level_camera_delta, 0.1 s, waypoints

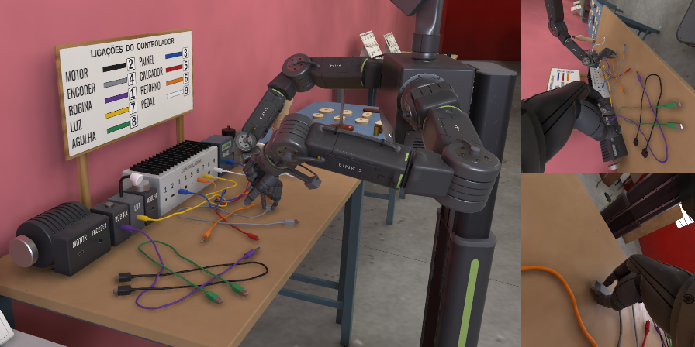R 42 639 1543, -8 97 -25, 92 -3 -38, 7, tips 10 24 105, 15 49 106, 5 38 52, -9 36 47, -18 35 43. L -11 410 1039, -57 82 8, -14 0 -99, 18, tips 12 -18 104, 13 -60 106, 6 -37 62, -8 -34 55, -18 -33 50. Base. Camera 652, 1 33 94, 100 -2 0

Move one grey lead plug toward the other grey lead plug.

R501501500500500500512t501491499i498513499m500499505r501499501l500500502 L500501499501500500499t501499500i500500500m500500500r500500499l500500500 B500500500
